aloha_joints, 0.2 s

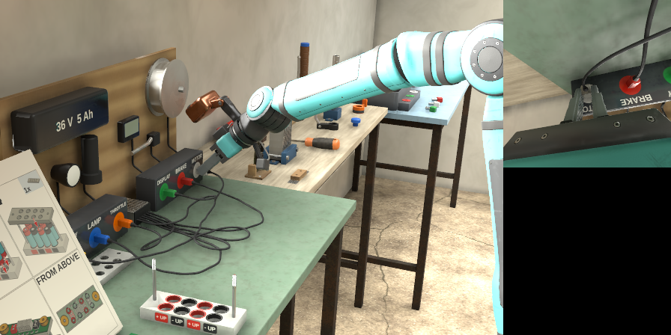R joints 27 9 107 36 27 -49, 799 -307 45, 70 -5 -71, 8 100 0, 16. Camera 242 1153 587, 28 -90 -33, -95 -30 3
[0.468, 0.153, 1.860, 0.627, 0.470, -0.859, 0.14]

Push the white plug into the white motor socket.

[0.469, 0.148, 1.866, 0.636, 0.466, -0.868, 0.00]
